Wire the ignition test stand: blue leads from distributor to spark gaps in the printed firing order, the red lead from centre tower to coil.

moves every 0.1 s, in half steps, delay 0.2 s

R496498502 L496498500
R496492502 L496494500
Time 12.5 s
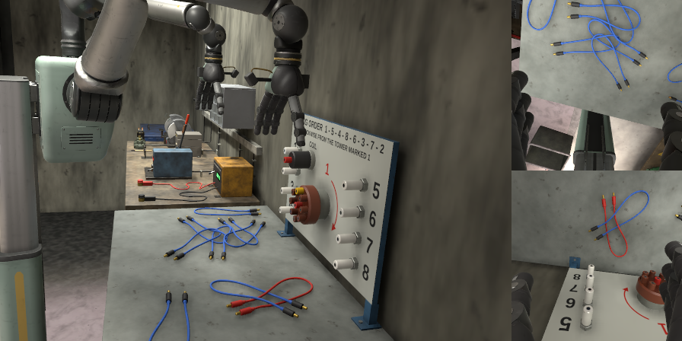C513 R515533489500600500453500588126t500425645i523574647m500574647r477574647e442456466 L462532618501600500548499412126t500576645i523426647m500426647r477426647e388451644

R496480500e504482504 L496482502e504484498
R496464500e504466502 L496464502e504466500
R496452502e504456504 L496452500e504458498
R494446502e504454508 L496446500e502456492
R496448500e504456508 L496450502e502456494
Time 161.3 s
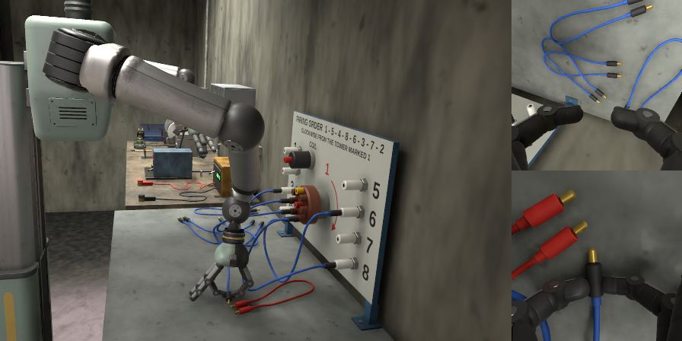C513 R488647508497597475401493486008t500485629i523589640m500511631r477591639e490528470 L452584656529592473474534590024t500522629i523398629m500480630r477399631e359501669

R497458495t500516490i500502499m500476483r500499501
R484446477504496499500t500516489m500475481e511460462
R458454442516488501500t500517489i500505497m500474481r500503498
R440464418527480501500
R437464413534476499500t500518487m500472478e464462334
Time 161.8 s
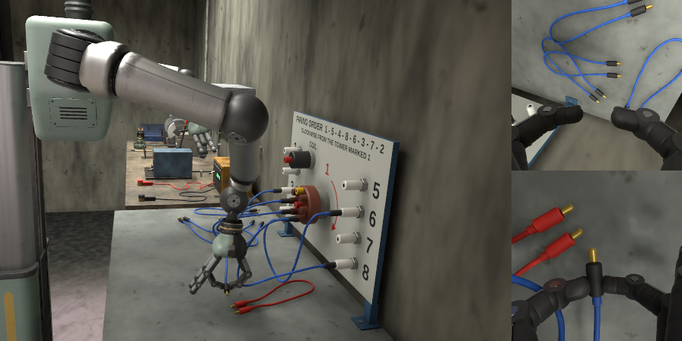C513 R485639505497598478402493483008t500485629i523586642m500511631r477587641e492523466 L452585656529592473474534590024t500522629i523398629m500480630r477399631e359501669

R445462424538472496500t500520485m500470475e443454334
R468458443543468494500t500520486r500499500
R495452459546466490500
R528440468548464487500r500498501
R556428472549464483500r500496502e365478382
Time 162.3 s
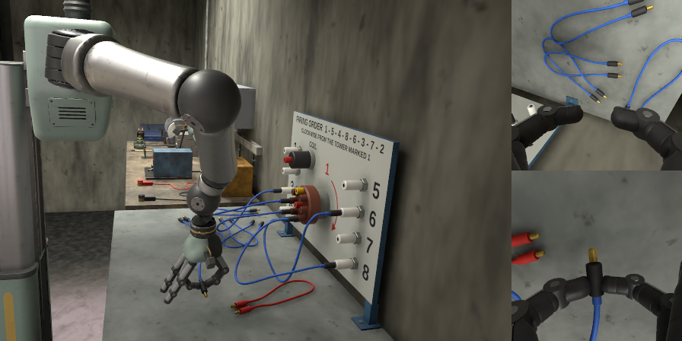C513 R473628486501599512409506458008t500485629i523588641m500511631r477587641e479512422 L452584656529592473474534590024t500522629i523398629m500480630r477399631e359501669

R572424475545464480500e381486414
R579428477544468477500r500496502
R584430484545470475500r500496502
R582434488546470471500
R579442493547472468500
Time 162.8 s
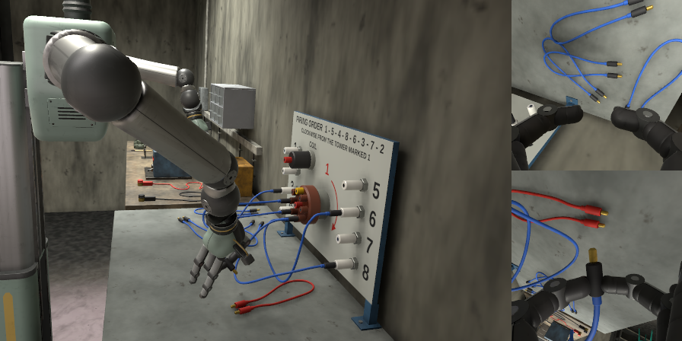C513 R490609481507584554431543442008t500486630i523588641m500511631r477583643e447505393 L452584656529592473474534590024t500522629i523398629m500480630r477399631e359501669

R579450500547474466500r500498501
R580460510546476463500
R584474520546480461500
R590492536547484459500
R590506549545488461500
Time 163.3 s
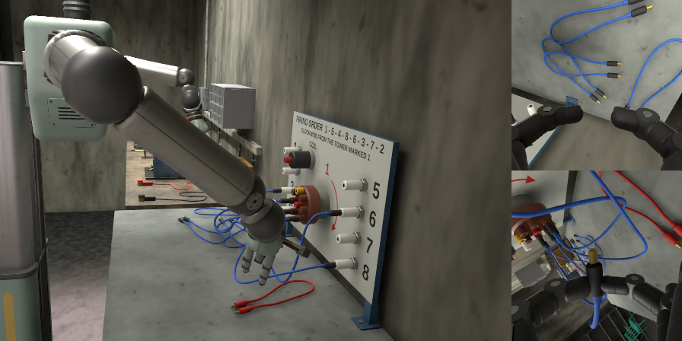C513 R514594482511550586465583457007t500486629i523588641m500511631r477579645e447506393 L452584656529592473474534590024t500522629i523398629m500480630r477399631e359501669

R583520559540492463500
R574528563532496470500
R557528554523498479500
R542522541513502489500
R524512524
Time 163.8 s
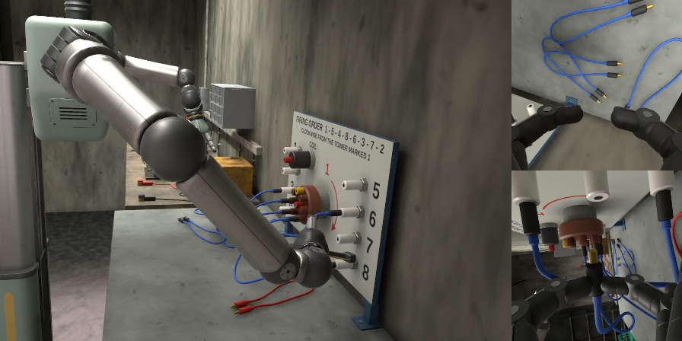C513 R537598497511513599500599487007t500486629i523588641m500511631r477579645e467530413 L452584656529592473474534590024t500522629i523398629m500480630r477399631e359501669

R512500510502502499500
R506496502
hold
hold
hold
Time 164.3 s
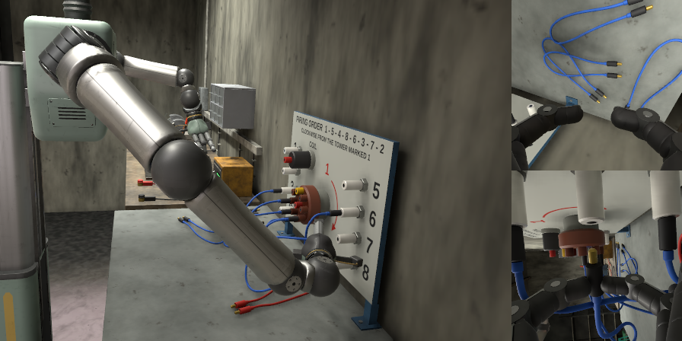C513 R541600501512508599502600491007t500486629i523588641m500511631r477582643e469540423 L452584656529592473474534590024t500522629i523398629m500480630r477399631e359501669

hold
hold
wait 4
R503494503e506504500 L498496499e502510501
Re506504493 Le502518501
R502492501e503504488 Le502524501
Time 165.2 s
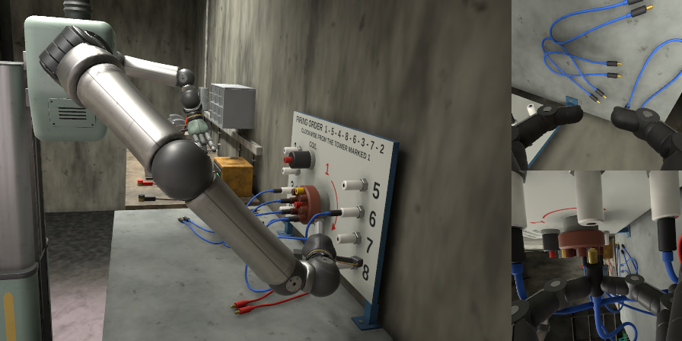C513 R542600501512509599502600491007t500486629i523588641m500511631r477582643e469540423 L452584656529592473474534590024t500522629i523398629m500480630r477399631e359501669

Re504504485 Le502526501
Re502506484 Le502532501
Re503508482 Le502534501
Re501510484 Le504536501
Re501510484 Le504536501
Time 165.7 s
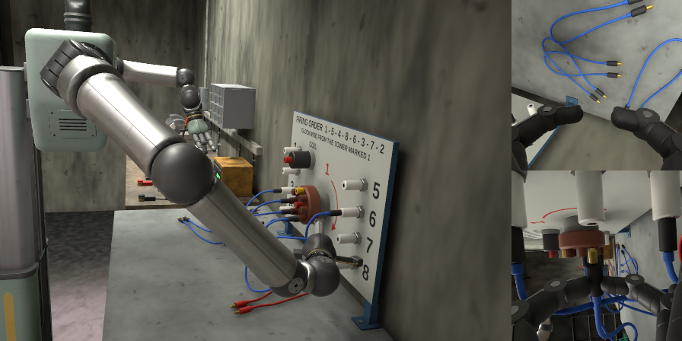C513 R542600501512509599502600491007t500486629i523588641m500511631r477582643e470541419 L452584656529592473474534590024t500522629i523398629m500480630r477399631e358507669

Re501510484 Le506538502
Re498512485 Le508538502
Re498512487 Le508534502
Re499512489 Le508532502
Re498512491 L498500499e510528503
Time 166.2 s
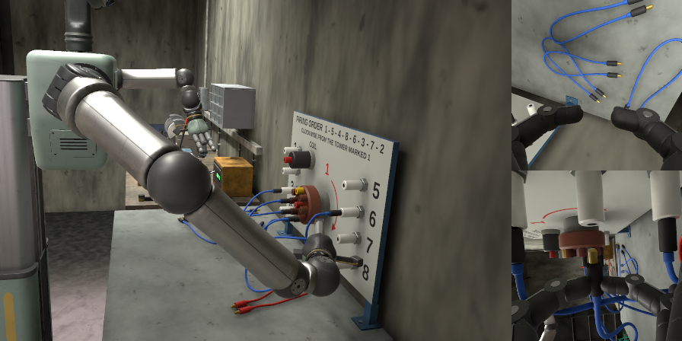C513 R542600501512509599502600491007t500486629i523588641m500511631r477582643e469544414 L452584656529592473474534590024t500522629i523398629m500480630r477399631e358518669

R501496502e498510493 Le510522503
Re499508496 L500500500e508516502
Le508510502
L499500498
hold
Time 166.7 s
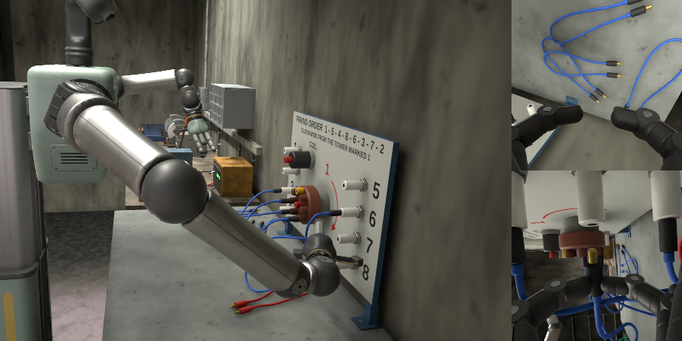C513 R542600501512508599502600491007t500486629i523588641m500511631r477582643e468546411 L452584656529592473474534590024t500522629i523398629m500480630r477399631e359524669

hold
Ri500507495r500505497 L498500499
Rr500516489
Ri500507495r500517488
Ri500507494r500516488
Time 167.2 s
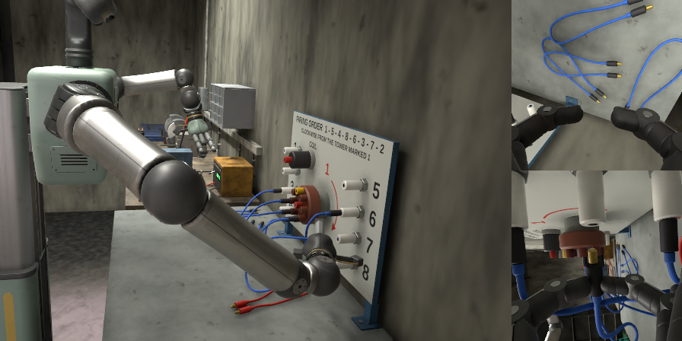C513 R542600501512508599502600491007t500486629i523590640m500511631r477584643e468546411 L452584656529592473474535590024t500522629i523398629m500480630r477399631e359525669

Ri500507494
Ri500506494
Ri500506494
Ri500506494
hold
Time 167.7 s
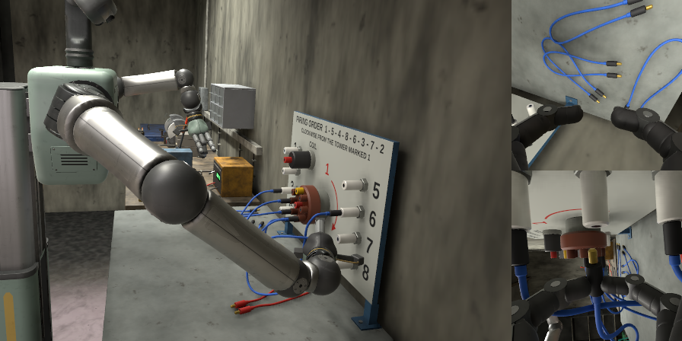C513 R542599501512508599503600492007t500486629i523598634m500511631r477599632e468546411 L452584656529592473474535590024t500522629i523398629m500480630r477399631e359525669

hold
hold
hold
hold
R496498499
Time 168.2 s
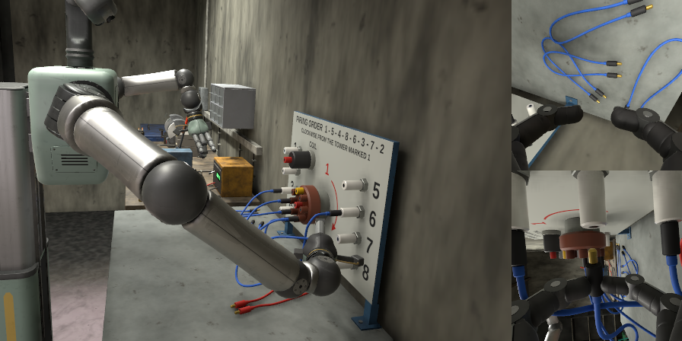C513 R542600501513508599503600491007t500486629i523599632m500511631r477604628e468546411 L452584656529592473474535590024t500522629i523398629m500480630r477399631e359525669

R496496499
R496496501
hold
hold
hold
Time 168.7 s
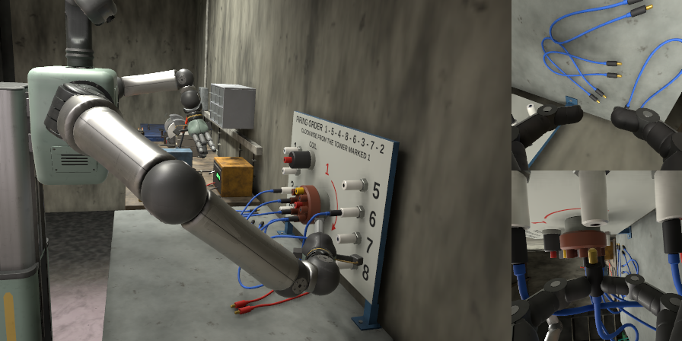C513 R542600501513508599503600491007t500486629i523599632m500511631r477604628e468546410 L452584656529592473474535590024t500522629i523398629m500480630r477399631e359525669

hold
hold
hold
R502500499500494500500
R506502500500486500500
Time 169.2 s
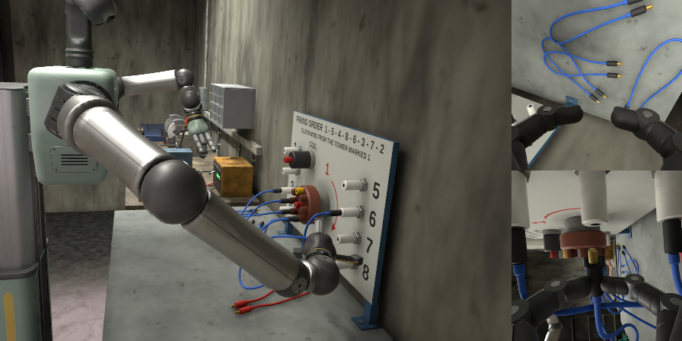C513 R542600501513508599503600491007t500486629i523599632m500511631r477604628e468546410 L452584656529592473474535590024t500522629i523398629m500480630r477399631e359525669

R510502503499480502500
R512502503499478502500
R512502503499482502500
R510500503499488502500
R510498501500494500500
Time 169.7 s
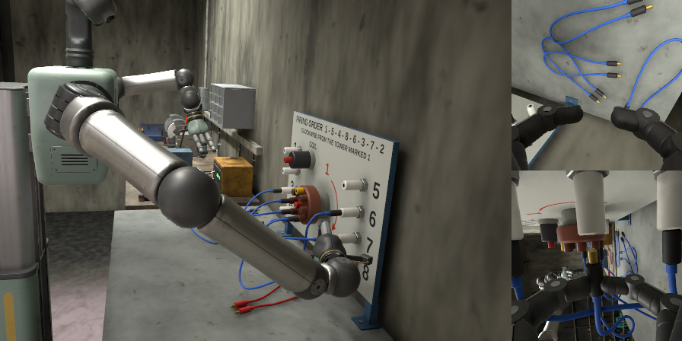C513 R544601502497508600503600492007t500486629i523599632m500511631r477604628e473550417 L452584656529592473474535590024t500522629i523398629m500480630r477399631e359525669

R512498501
R513498499
R512498495
hold
hold
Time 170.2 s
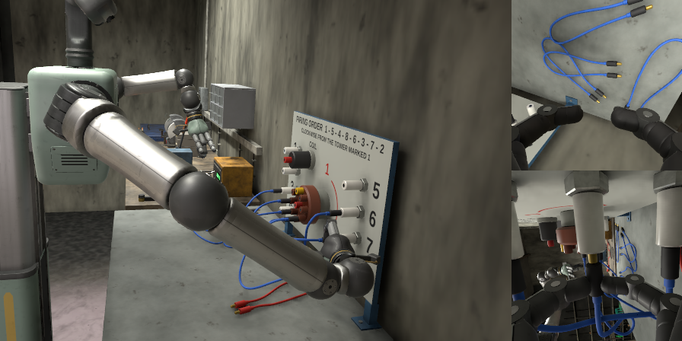C513 R548601503493508599503600492007t500486629i523599632m500511631r477604628e476553423 L452584656529592473474535590024t500522629i523398629m500480630r477399631e359525669

R504498495
hold
hold
R504498495
R507496496
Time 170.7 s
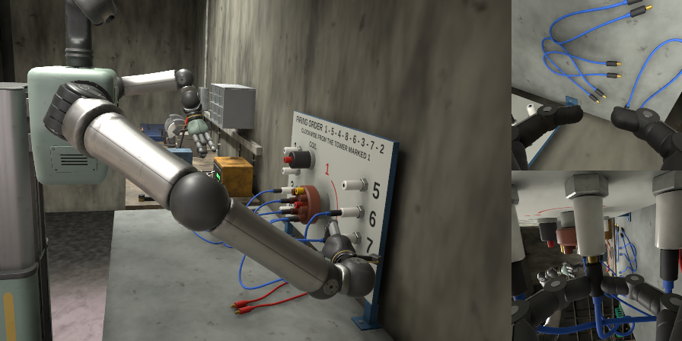C513 R548601502493509599502600492007t500486629i523599632m500511631r477604628e476554424 L452584656529592473474535590024t500522629i523398629m500480630r477399631e359525669

R512496495
R518496497
R518496497
R520496497
R521496500
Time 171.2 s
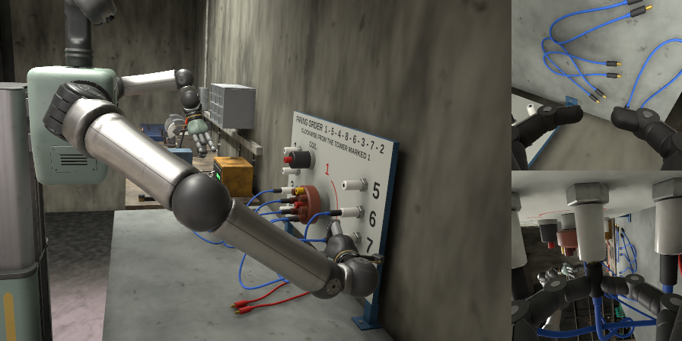C513 R549600502492509599502600492007t500486629i523599632m500511631r477604628e477555426 L452584656529592473474535590024t500522629i523398629m500480630r477399631e359525669

R521496498
R514496496
hold
hold
R505498497500500500500t500515490i500504496m500476482
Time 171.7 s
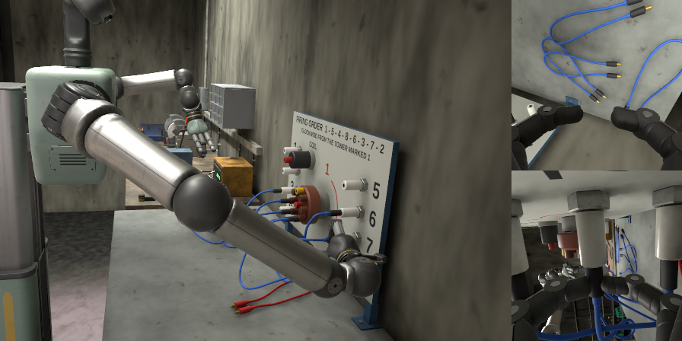C513 R551600503492509599502600492007t500486629i523599632m500511631r477604628e478556428 L451584656529592473474535590024t500522629i523398629m500480630r477399631e359525669

R499498498t500505497i500502499m500490495
R496498499t500499500i500501500m500499500
Rm500501500
Rt500499500
Rm500501500
Rt500497500m500503500
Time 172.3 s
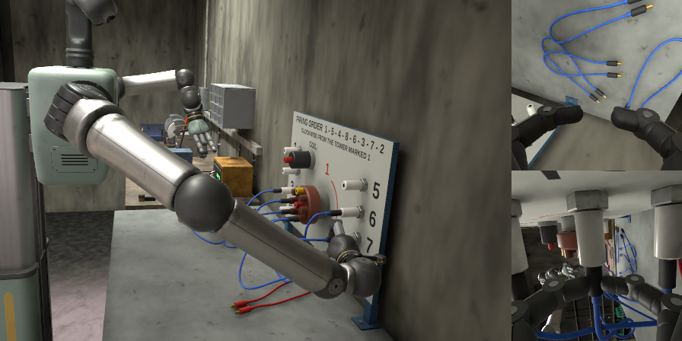C513 R551600503492509599502600491010t500484630i523600632m500512632r477604628e478555426 L452584656529592473474535590024t500522629i523398629m500480630r477399631e359525669

Rt500493499i500502498m500508499
Rt500491500i500503497m500510499r500499501
Rt500495499m500506499
Rt500499500i500504496m500502500
Rm500499500
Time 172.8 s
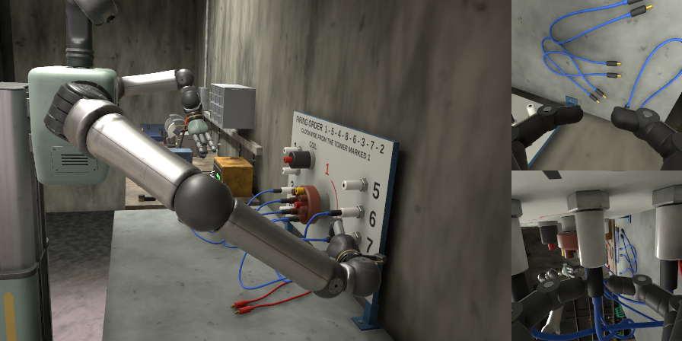C513 R551600503492509599502600491022t500479629i523598633m500519631r477604628e478555426 L452584656529592473474535590024t500522629i523398629m500480630r477399631e359525669

R496498493
R491496473t500501500
R481494451499500502500i500506494
R452488443487500515500
R422484444477502531500
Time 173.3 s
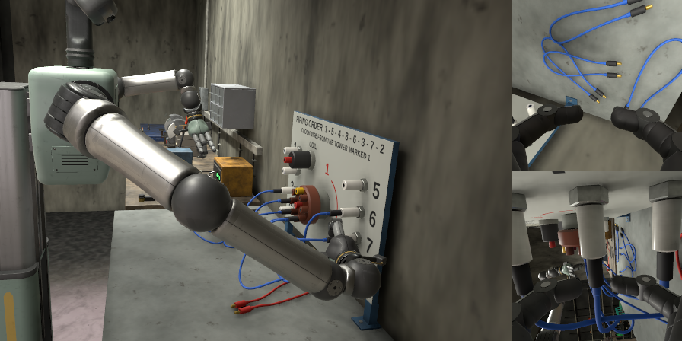C513 R550600501492509599502600491025t500478629i523598633m500520631r477603629e477555425 L452584656529592473474535590024t500522629i523398629m500480630r477399631e359525669

R415484457472506540500i500504496
R417488470469508543500e448412433
R421490479465510544500e439434443
R418490481461512547500e439454451
R418490481462516547500e441472458
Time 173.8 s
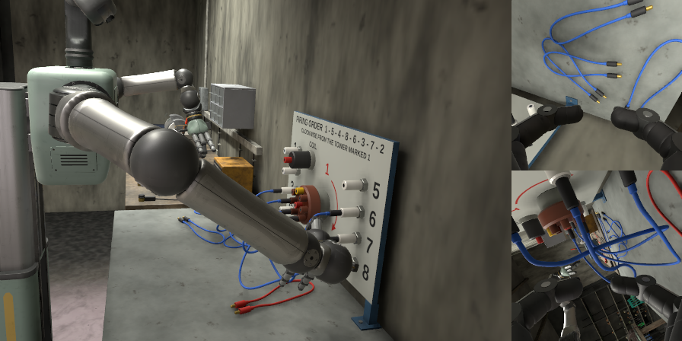C513 R530597487492529595469590470024t500478629i523599633m500520631r477603629e465533405 L452584656529592473474535590024t500522629i523398629m500480630r477399631e359525669

R420494481457520548500i500504496e447484466
R423498484458522546500
R430504490458526544500
R438510499456530544500
R445516503457532542500i500504496
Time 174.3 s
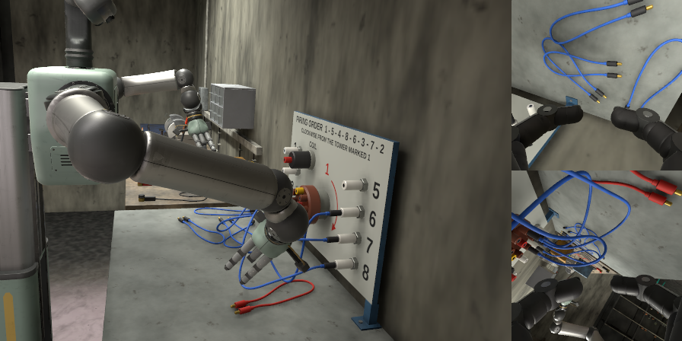C513 R508597482490558581428552454024t500478629i523598633m500520631r477603629e448526393 L452584656529592473474535590024t500522629i523398629m500480630r477399631e359525669

R448522508457536540500
R451528511457538535500
R454534516458540532500
R457542519456544529500i500504496
R462546524457546525500e566478544
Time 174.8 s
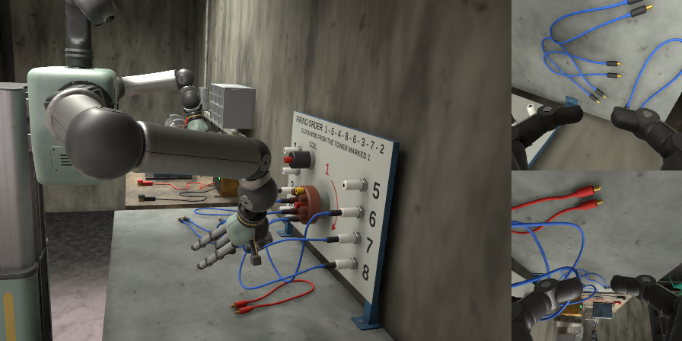C513 R494604484487582556404504472024t500478629i523598633m500520631r477603629e448525393 L452584656529592473474535590024t500522629i523398629m500480630r477399631e359525669

R466552530458548523500e582476561
R475554530457548519500
R481554530458550517500i500504496
R493552533457552513500
R509550534456552508500
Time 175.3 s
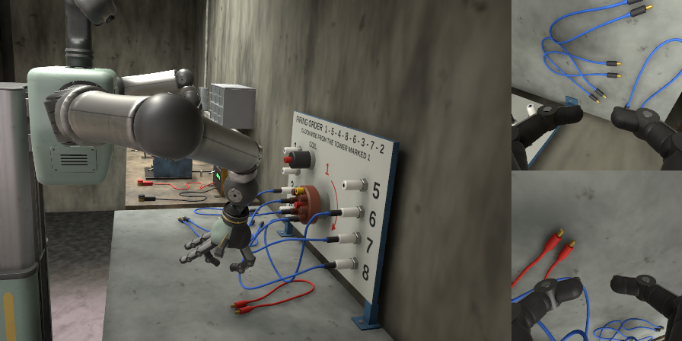C513 R485618490486596525404481520024t500478629i523598633m500520631r477603629e467520406 L452584656529592473474534590024t500522629i523398629m500480630r477399631e359525669

R526548534457552504500
R543546533458550502500e567512636
R552538527465542500500i500504496e549502626
R554528522478526498500e529504594
R542516514490512497500e515506550
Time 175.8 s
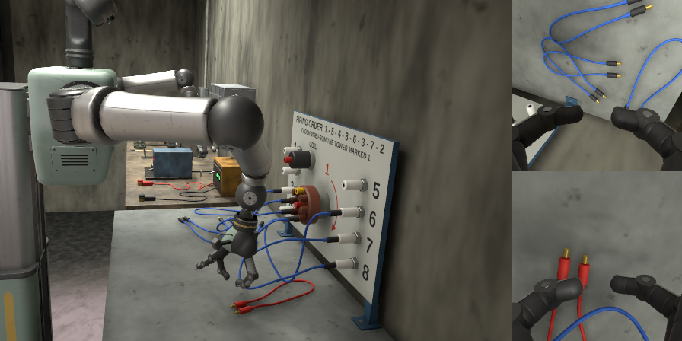C513 R492632499485598492427494568024t500478629i523597634m500520631r477603629e489522439 L452584656529592473474535590024t500522629i523398629m500480630r477399631e359525669

R518508503
Ri500504497
hold
hold
Ri500504496
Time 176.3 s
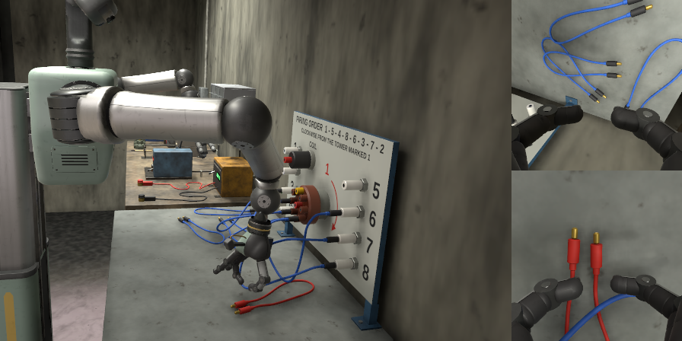C513 R499635502485598486433500574024t500478629i523598633m500520631r477603629e493523453 L452584656529592473474535590024t500522629i523398629m500480630r477399631e359525669

hold
R501500498i500504497
Ri500502498
Ri500503497
R499498498
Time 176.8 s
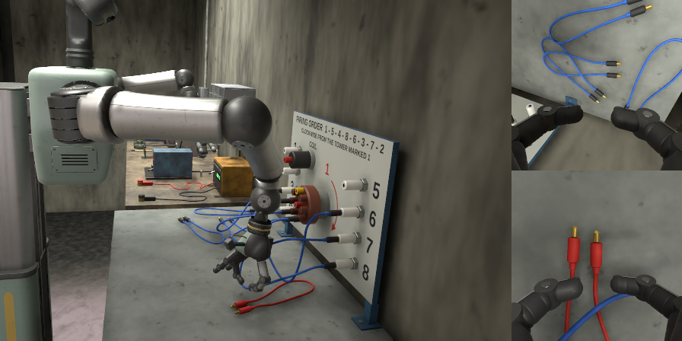C513 R499635502485598486433500574024t500478629i523601631m500520631r477603629e493523453 L452584656529592473474535590024t500522629i523398629m500480630r477399631e359525669

hold
R499500498
R494518492500506500500
R488536484500512500500
R487540486500512500500
R490536491500508500500
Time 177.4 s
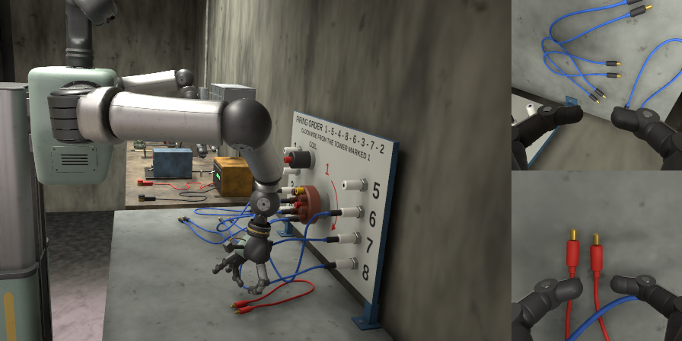C513 R499637501485598486434500575024t500478629i523603629m500520631r477603629e493524452 L452584656529592473474535590024t500522629i523398629m500480630r477399631e359525669

R489524503
R484510512500502500500
R484502518
R482504518
R487512511
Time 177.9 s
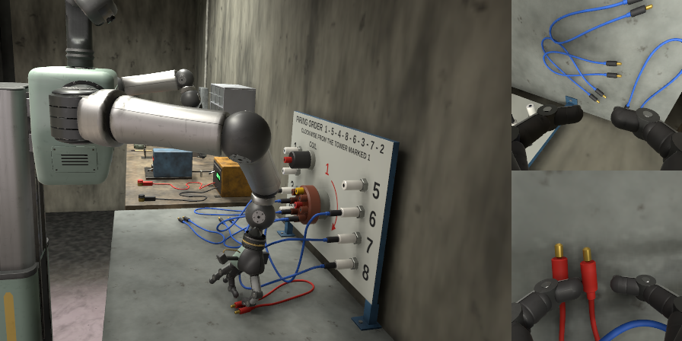C513 R495645502484598487439500579024t500478629i523603629m500520631r477603629e493530453 L452584656529592473474535590024t500522629i523398629m500480630r477399631e359525669

R492518506
R496512501
R499504498r500501499
Rr500501499
hold
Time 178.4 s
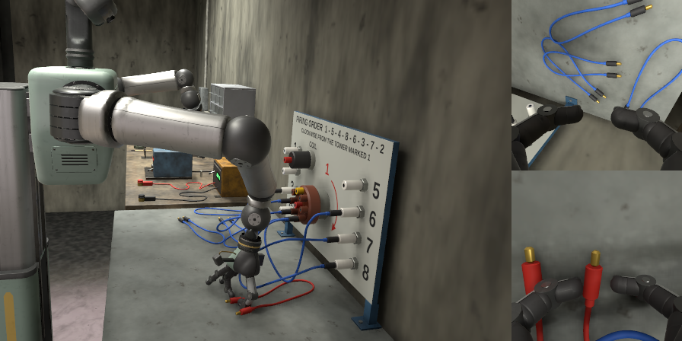C513 R493648505484598487439500579024t500478629i523603629m500520631r477603629e494533456 L452584656529592473474535590024t500522629i523398629m500480630r477399631e359525669

hold
R499502498r500499500
R499506498r500498501
hold
Rr500500501
Rr500498502
Rt500499501r500500501
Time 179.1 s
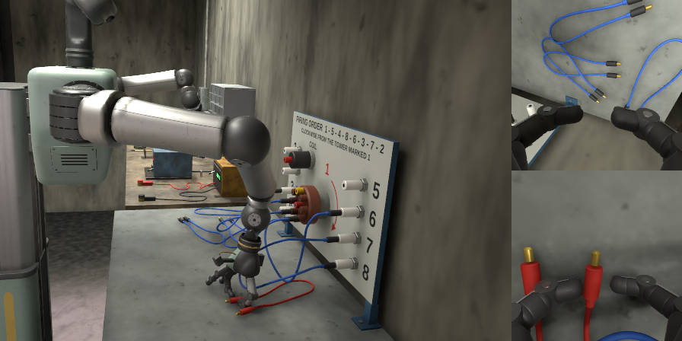C513 R493648504484598487439500579023t500479628i523603629m500520630r477604627e494533456 L452584656529592473474535590024t500522629i523398629m500480630r477399631e359525669

Rt500500501m500499501r500498502
Rt500504501m500496501
hold
Rt500504501m500496501r500499501
Rt500503501m500496501
Rm500496501
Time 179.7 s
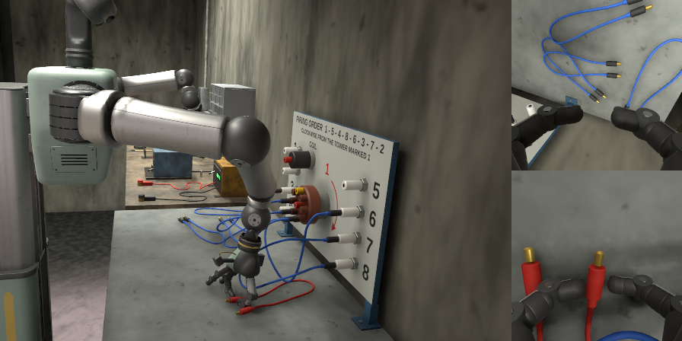C513 R493648505484598488439500579017t500481628i523603629m500517630r477604628e494533456 L452584656529592473474535590024t500522629i523398629m500480630r477399631e359525669

Rt500503500m500495500
Rt500501499m500496498r500498502
Rt500508495i500495504m500486491r500495505
Rt500514491i500494505m500477483r500494505
Rt500516490i500494505m500474481r500493506
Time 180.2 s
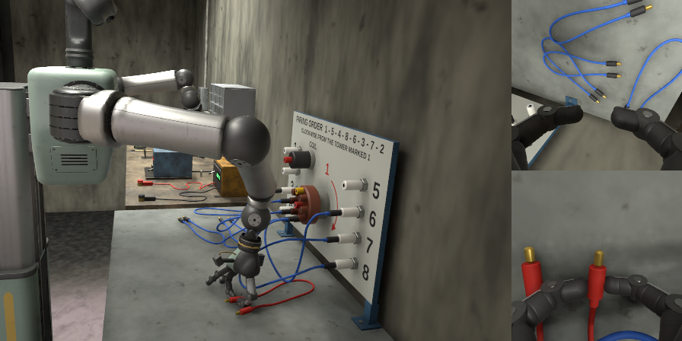C513 R493648505484598487439500579012t500484628i523602629m500513630r477604628e494533456 L452584656529592473474535590024t500522629i523398629m500480630r477399631e359525669

Rt500517490i500494505m500474482
Ri500494505r500494505
Ri500493505
Ri500493504m500474481r500494505
R499498496i500493504
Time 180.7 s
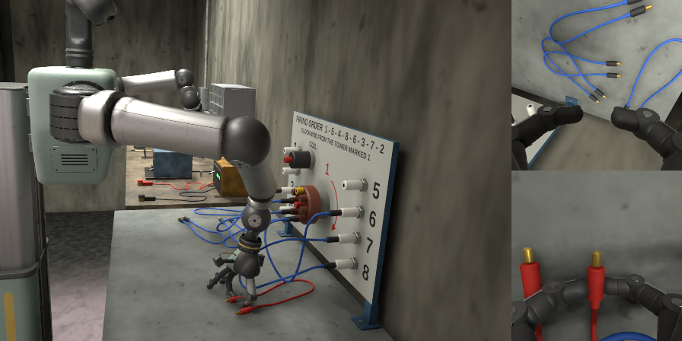C513 R493648505483598488439499579008t500485627i523594637m500511629r477603628e494533455 L452584656529592473474535590024t500522629i523398629m500480630r477399631e359525669

R499472496i500493504r500494505
R497440497498498499500i500493504r500494505e503458497
R493408502504486499500t500514492i500493504m500477485r500494505
R490390505511474499500t500511494i500493504m500482489r500494505
R488384507515462500500t500509496i500493503m500485492r500493505
